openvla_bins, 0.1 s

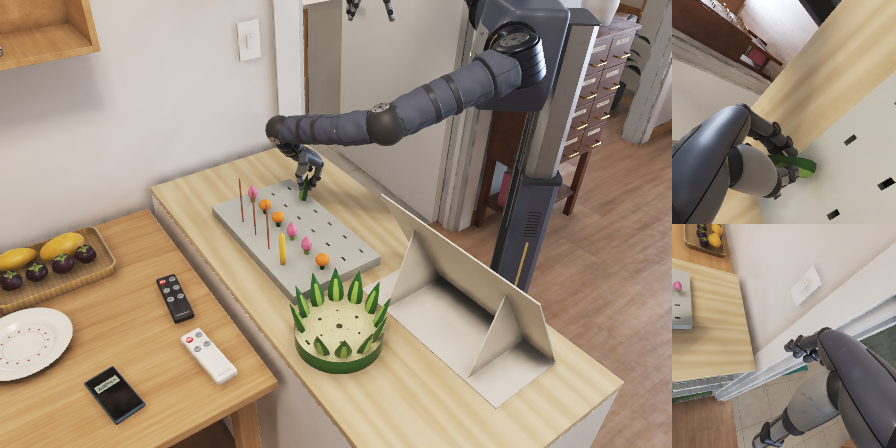R 101 -596 1633, -1 80 60, -100 -5 4, 96, tips 15 -12 123, 21 106 124, 4 106 125, -13 107 122, -28 104 102. L -85 -110 1611, -19 73 66, -84 22 -50, 6, tips 15 -35 125, 24 -56 126, 6 -57 126, -10 -41 61, -21 -39 56. Base. Camera 959, 2 -80 -60

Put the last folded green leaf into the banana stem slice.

128 128 128 128 128 128 255 128 128 128 128 128 128 128 128 128 128 128 128 128 128 128 128 126 127 128 128 128 0 128 128 128 128 128 128 128 128 128 128 128 128 128 128 128 128 128 128
